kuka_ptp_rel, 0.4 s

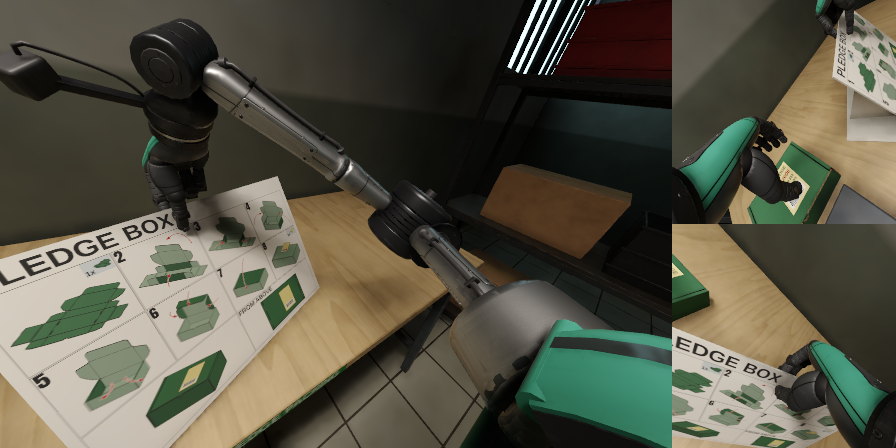R joints 100 30 -59 97 69 -102 48, 545 -61 247, -17 -2 -98, 97 19 -17, 2, tips 13 38 124, 23 53 125, 6 56 126, -10 43 56, -22 42 51. L joints 108 87 -72 120 99 -66 5, 490 282 245, 11 -6 -99, -86 50 -13, 62, tips 15 -8 124, 21 -85 126, 4 -86 125, -13 -86 122, -27 -86 110. Torso joints 165. Base. Head -37 20. Camera 178 -56 450, 65 -57 -51, -59 -80 14

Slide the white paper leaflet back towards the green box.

R: PTP_REL {A1 0.01, A2 -0.04, A3 -0.02, A4 -0.05, A5 -0.01, A6 0.00, A7 -0.01}
R: GRIP(22.2)
R: SET_thumb({thumb_x 0.5, thumb_y -11.4, thumb_z 0.1})
R: SET_index({index_x 0.1, index_y 14.6, index_z 0.3})
R: SET_middle({middle_x 0.2, middle_y 13.7, middle_z -0.3})
R: SET_ring({ring_x 0.1, ring_y -1.2, ring_z 4.2})
R: SET_little({little_x 0.1, little_y -1.5, little_z 2.4})
L: GRIP(62.5)
